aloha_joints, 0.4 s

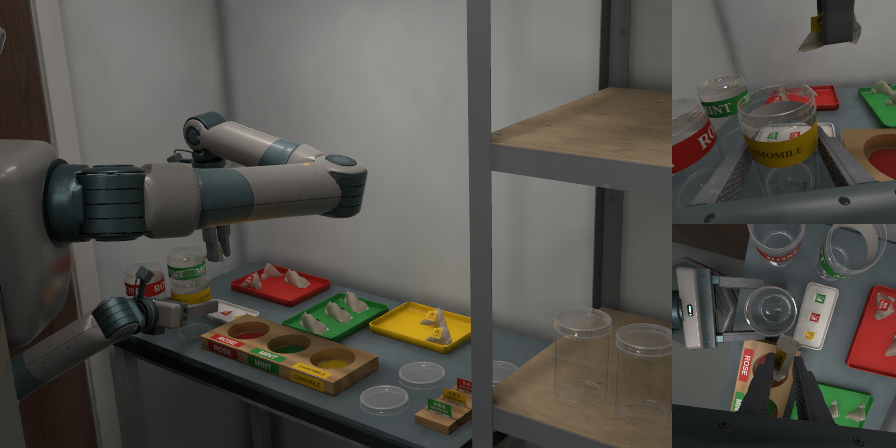R joints 75 49 -70 115 85 -102 2, 547 -267 192, 0 -1 -100, 88 -47 0, 25. L joints 12 -5 -60 103 -42 -56 -132, 561 -202 72, 90 -34 -27, -36 -93 0, 79. Torso joints 777. Base. Camera -1295 -773 871, 94 13 -32, 12 -99 -6
[0.215, -0.086, -1.047, 1.792, -0.740, -0.983, -2.300, 0.62, 1.313, 0.859, -1.218, 2.003, 1.475, -1.787, 0.027, 0.20, 0.777, 0.000, 0.000, 0.000]

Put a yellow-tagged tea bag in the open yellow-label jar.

[0.215, -0.087, -1.048, 1.790, -0.741, -0.983, -2.301, 0.51, 1.291, 0.747, -1.325, 1.997, 1.406, -1.699, 0.138, 0.18, 0.777, 0.000, 0.000, 0.000]
